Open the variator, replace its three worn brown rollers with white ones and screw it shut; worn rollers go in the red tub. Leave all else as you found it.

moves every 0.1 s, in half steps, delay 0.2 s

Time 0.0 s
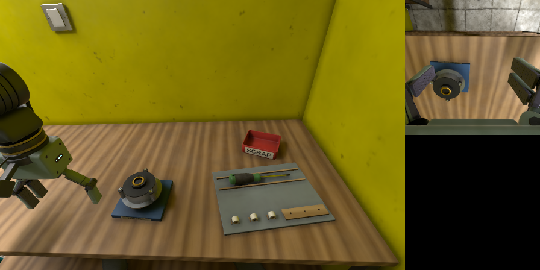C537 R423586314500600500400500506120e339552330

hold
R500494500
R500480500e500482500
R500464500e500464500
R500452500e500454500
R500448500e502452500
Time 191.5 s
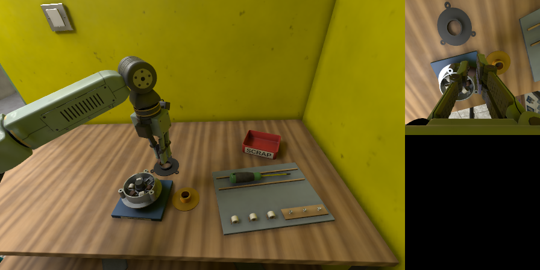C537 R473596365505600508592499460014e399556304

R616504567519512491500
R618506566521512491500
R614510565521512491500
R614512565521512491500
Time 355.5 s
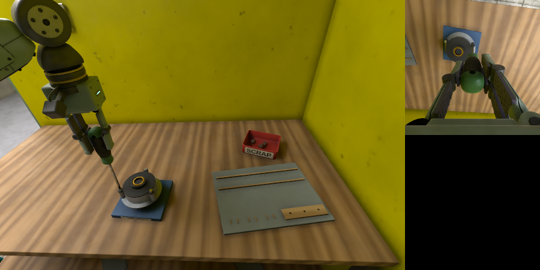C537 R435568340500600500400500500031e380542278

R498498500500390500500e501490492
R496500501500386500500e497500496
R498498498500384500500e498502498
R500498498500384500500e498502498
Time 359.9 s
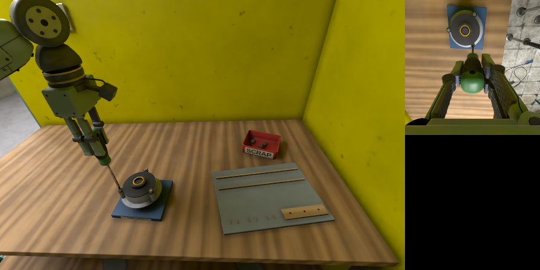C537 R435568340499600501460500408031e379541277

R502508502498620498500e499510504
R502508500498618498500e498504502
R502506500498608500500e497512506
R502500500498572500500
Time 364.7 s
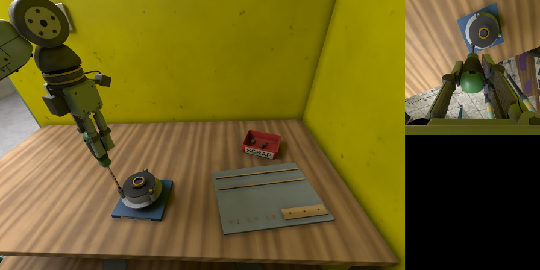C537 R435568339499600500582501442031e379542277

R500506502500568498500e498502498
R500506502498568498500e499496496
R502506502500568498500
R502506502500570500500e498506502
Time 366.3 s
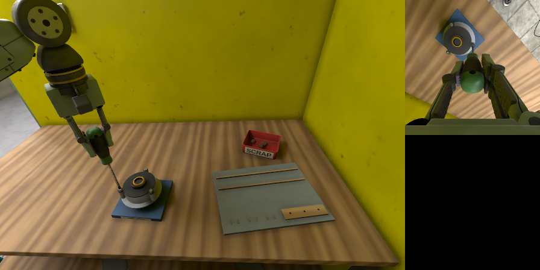C537 R435568340500600501414500448031e380541278

R502506500500534498500e499496494
R500500500500500500500e500500500
hold
hold
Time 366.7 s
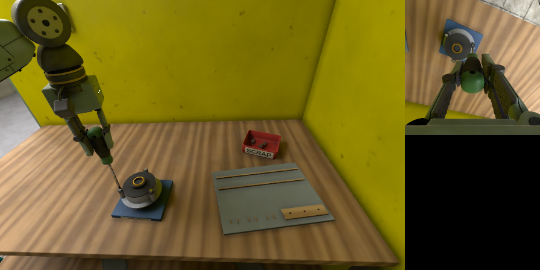C537 R435568340500600501403500476031e380541278

hold
hold
hold
R500496500
R500490500500492500500
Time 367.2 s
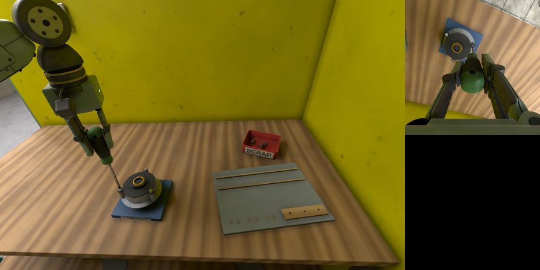C537 R435568340500600500404500471031e380542278

R500482500500454500500e505484495
R498480500500412500500e507482495
R502486500500392500500e504492499
R506494497500390500500e503498504
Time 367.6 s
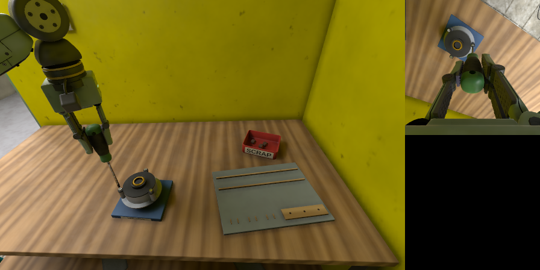C537 R435564340500600500426500433031e381539277

R514500496500390500500e503498504
R520500495500390500500e507496505
R528500496500388500500e509496509
R532500496502386500500e510496511
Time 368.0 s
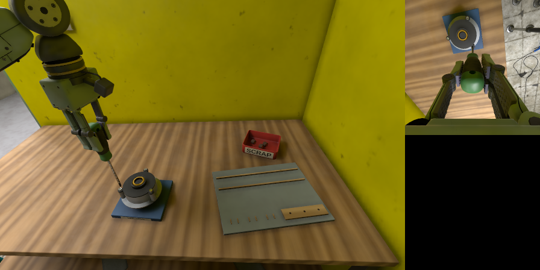C537 R438564339499600500500500400031e382538278

R533500493502390500500e510496511
R537500493500390498500e512492511
R537500493500394498500e514494514
R535498493500394500500e514494514
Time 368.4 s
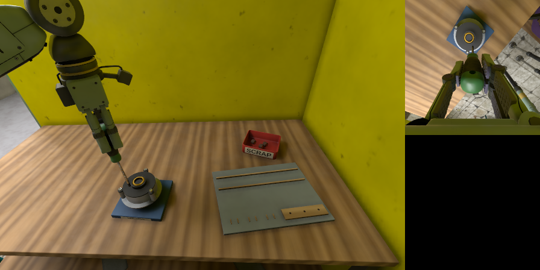C537 R445564338500600500566500425031e384537281

R538498495500390500500e516490512
R536500495500390500500e516490512
R532500496500388500500e514494510
R528500496500388500500e514496510
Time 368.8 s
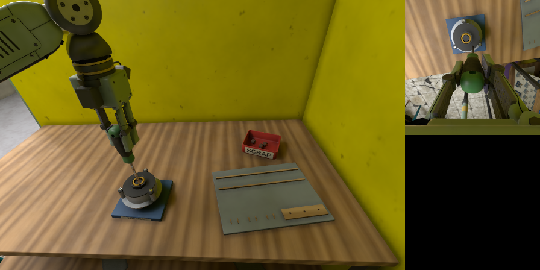C537 R453564337500600500600500497031e388535284

R522500497500386500500e510500511
R514500498500386500500e505500507
R508502501500386500500e502496500
R502508502500390500500e500502500
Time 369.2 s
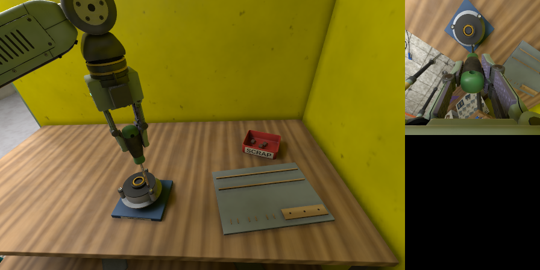C537 R458564336500600500569500572031e390534286

R500510500500428500500e497512505
R500512500500470500500e495512505
R500510500
R500510500
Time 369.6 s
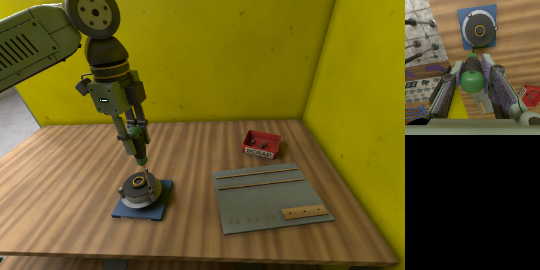C537 R458566336500600500522500598031e390536286

R500508500
hold
hold
R498508500500548500500
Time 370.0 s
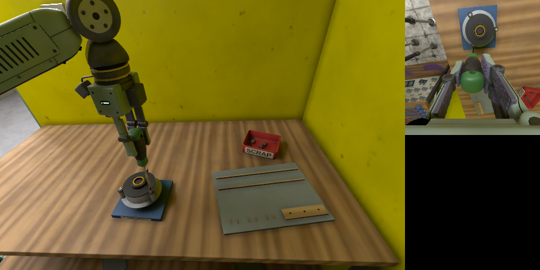C537 R458567336500600500521500598031e389536286

R498508498500596500500
R498508500498614500500e496530517
R498508500498616500500e496510503
R498508500500620500500e496508501
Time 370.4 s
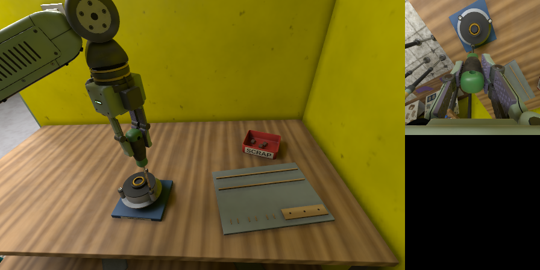C537 R458567336500600500577500564031e389541289

R498508500500618500500e496504499
R498508502498618500500e497498494
R498508502498618500500e498508502
R498508502498618500500e496508503
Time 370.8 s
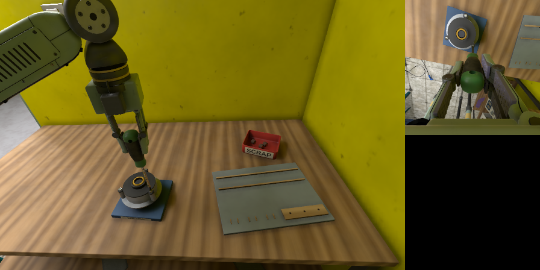C537 R457567336500600500598500482031e389540289

R499508504498618500500e498500498
R498508502498620498500e498504500
R500508502498618500500e498504500
R501508504498616500500e498504502
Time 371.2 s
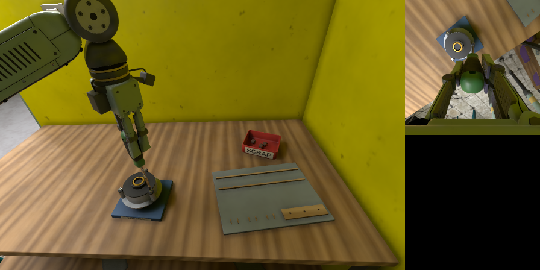C537 R457567337500600501551501414031e389541289

R501508504498618500500e499508504
R500508502498618500500e498504500
R502508502498620500500e499498496
R502508502498616500500e500504502
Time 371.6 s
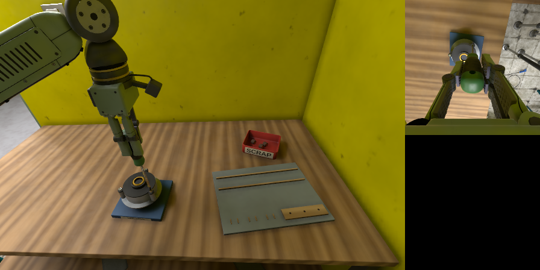C537 R457567337500600501477500403031e389541289

R502508502498618500500e498506502
R502508502498618500500e498502500
R502508500498620500500e498506502
R502508500498618500500e498506502
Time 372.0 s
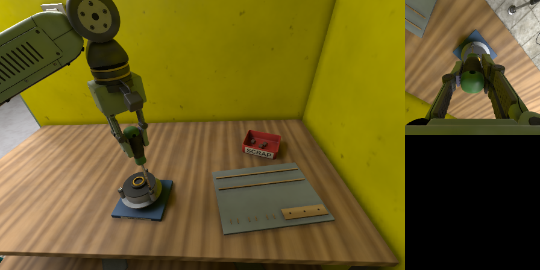C537 R458567337500600501411500454031e389541290

R502508500498612500500e499512506
R500502500498570500500e501508506
R500496500498520500500
R500494500500458500500
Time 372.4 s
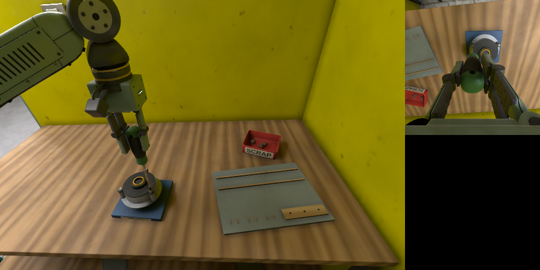C537 R458567337500600500403500525031e390542291

R498494500500410500500
R498496500500390500500e500464474
R498498500500386500500e501472478
R498500500502384500500e498488488
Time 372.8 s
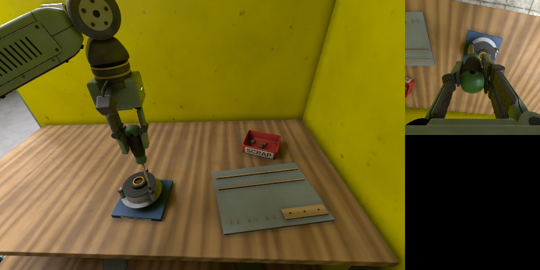C537 R458566337500600500408500461031e390536287

R498500500502384500500e496502499
R498500498500386498500e497508505
R498500498500384498500e498502500
R498500498500386500500e500498498
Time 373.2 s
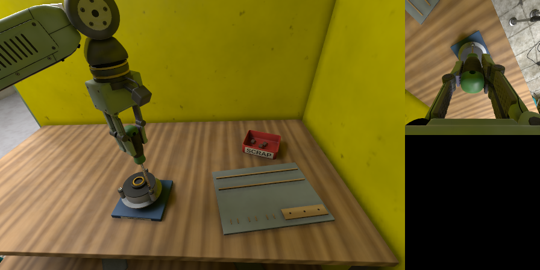C537 R457566337500600500470500405031e389535286

R500498498500384500500e500502502
R500498498500384500500e500502502
R500500498500386500500e502496498
R502500498500384500500e500500500
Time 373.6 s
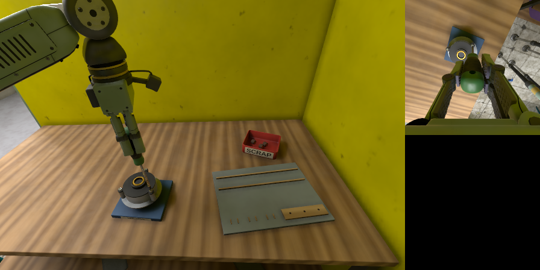C537 R457566337500600500554500416031e389535285

R502500498500386500500e500504502
R502500498500384500500e500498498
R502500498500382500500e500496498
R502498500500382500500e500502502
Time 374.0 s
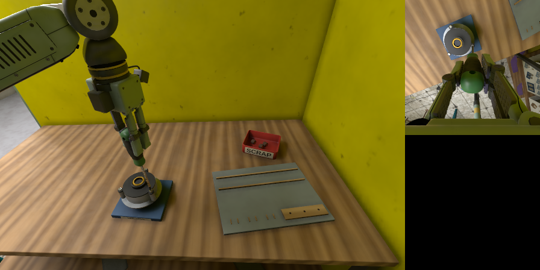C537 R457566336500600500599500485031e389535285

R502500500500382500500e502500502
R502500502500384500500e502496500
R502500500500386500500e500500502
R502500500500384500500e502498500
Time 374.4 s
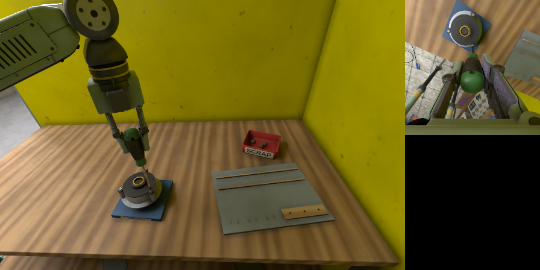C537 R458566336500600500574500567031e389534285

R502504502500394500500e502498500
R500508502500430500500e499510506
R500512500500474500500e495520511
R500508500e497514508
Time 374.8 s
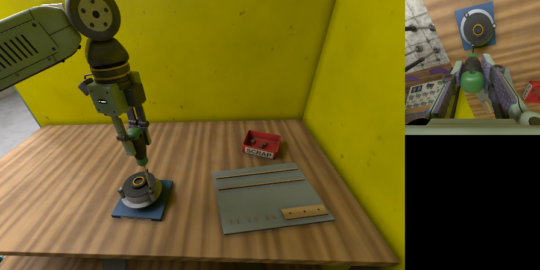C537 R458567336500600500523500597031e389535286

Re496508503
hold
hold
R500508500500548500500
R498508500500596500500
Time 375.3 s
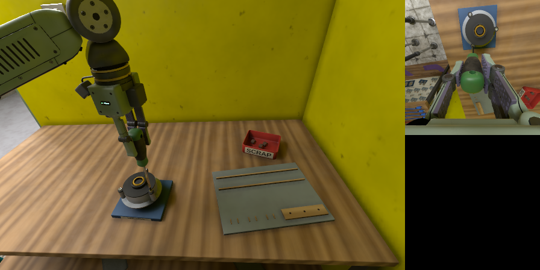C537 R458567336500600500521500598031e389536287

R498508500498616500500e496528515
R498508500498618500500e496504499
R498506500500620500500e495498493
R498506500500618500500e496506499
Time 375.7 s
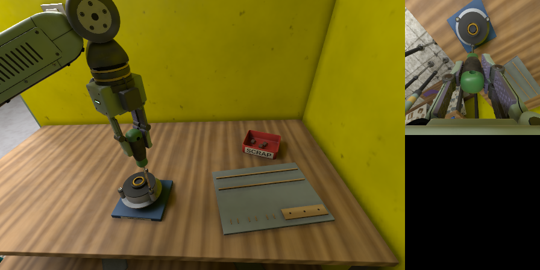C537 R458567336500600500577500564031e389541289

R498506502500618500500e496506501
R498506502500618500500e496506501
R498506502500618498500e496508501
R498506502500618498500e497500496
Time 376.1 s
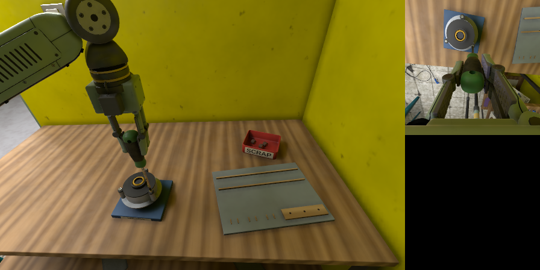C537 R457567336500600500596501472031e389541289

R498506502500616500500e497496494
R500506502500618500500e498504500
R501506504498618500500e501504504
R501506504498618500500e501504504
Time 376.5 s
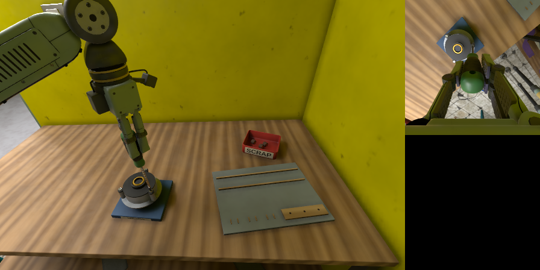C537 R457567337500600501541501409031e389541289

R502506502500616500500e500504502
R502506502500620500500e500504502
R502506502498620500500e501506504
R502506502498618500500e500502502
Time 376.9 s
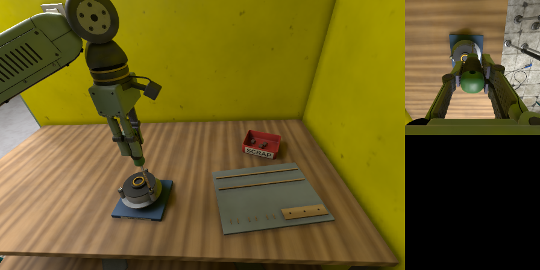C537 R457567337500600501467500406031e389541289

R502506500498618500500e498504500
R502506500498618500500e498506502
R502506500498618500500e498500498
R502506500498610500500e501508506
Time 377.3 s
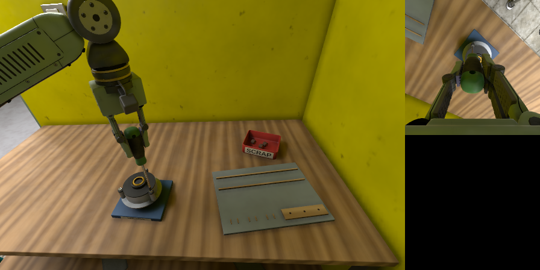C537 R458567337500600501407500464031e389541290

R502500500498568500500
R500494500498520500500
R498492500500458498500
R498492498500410500500
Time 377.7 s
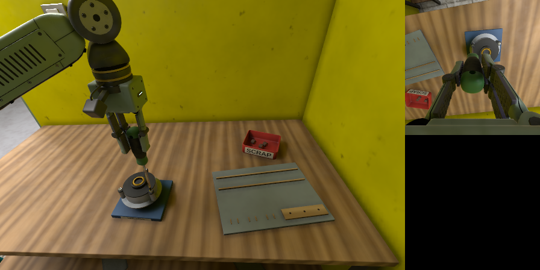C537 R458567337500600500403500525031e390542291

R498496500500388500500
R498500500500386500500e499470476
R498500500502384500500e498488488
R498500500502386500500e498502500
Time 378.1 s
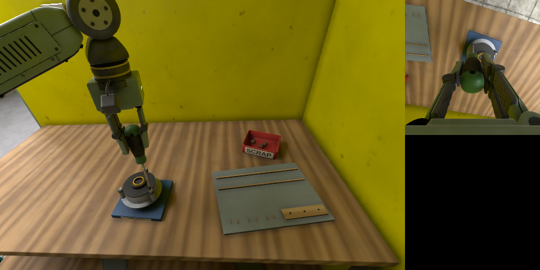C537 R458566337500600500413500451031e390535286

R498500498500388500500e498504502
R498500498500384500500e500498498
R500500498500384500500e500500498
R500498498500384500500e498504500
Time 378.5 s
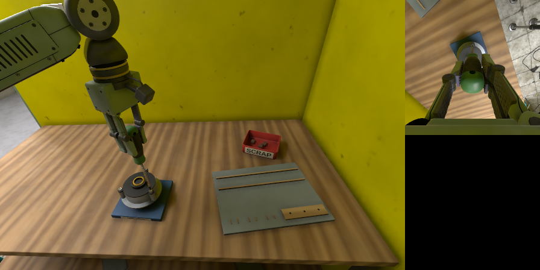C537 R457566337500600500470500405031e389535285

R500498498500384500500e498500498
R500500498500384500500e497498496
R502500498500386500500e498504500
R502500498500386500500e500500500
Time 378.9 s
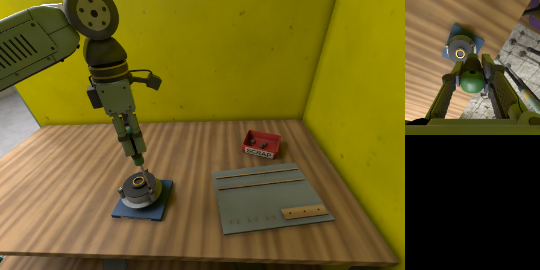C537 R457566337500600500563500422031e389534285

R502500500500386500500e500496498
R502498498502384500500e500502502
R502500498500382500500e500502502
R502500500500386500500e502496498
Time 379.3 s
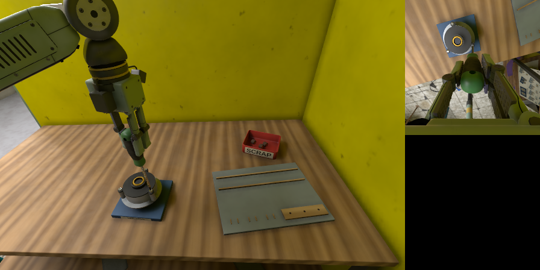C537 R458566336500600500600500498031e389535285

R502500502500386500500e502498502
R502500500500386500500e501504504
R500500502500384500500e502498500
R500502502500392500500e503488494
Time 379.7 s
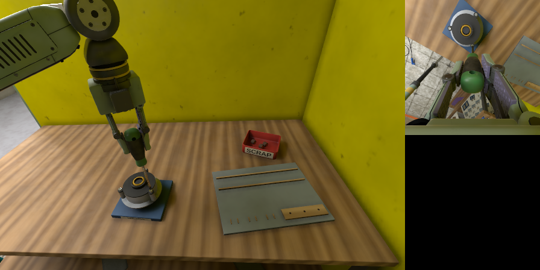C537 R458566336500600500575500566031e389535285

R502508500500432500500
R500512500500474500500
R500508500
hold
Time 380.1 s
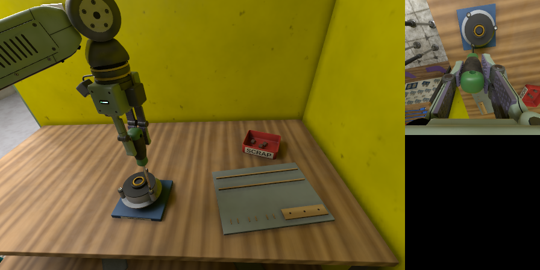C537 R458567336500600500521500598031e390533284

hold
R500506500500550500500
R498506500500598500500
R498506500500616500500
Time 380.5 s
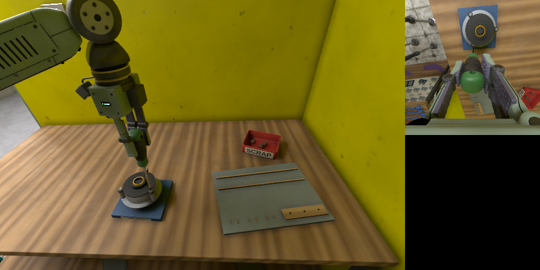C537 R458567336500600500534500594031e389534285

R498506500500616500500e497534519
R498506500500618500500e496510503
R498506500500620500500e496510503
R498506502500618500500e496508501
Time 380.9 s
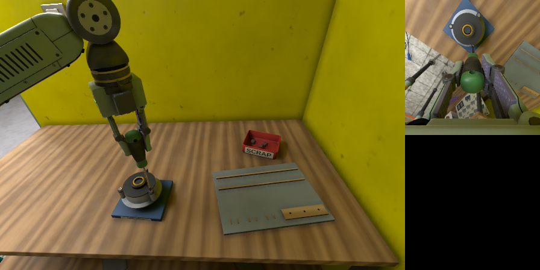C537 R458567336500600500597500526031e389540289

R498506502498618500500e495502497
R498506502498618498500e496504499
R498506502500618498500e496504499
R498506502500620500500e498506500
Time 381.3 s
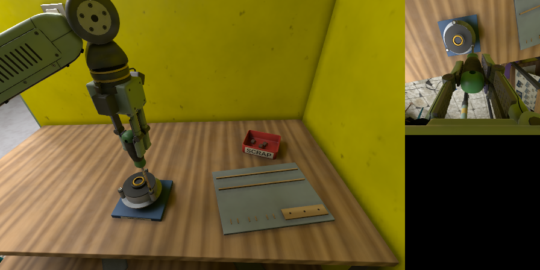C537 R457567336500600500582500443031e389541289

R500506502500618500500e499508504
R501506504498616500500e500502502
R501506504498620500500e500496498
R500506502500620500500e498506502
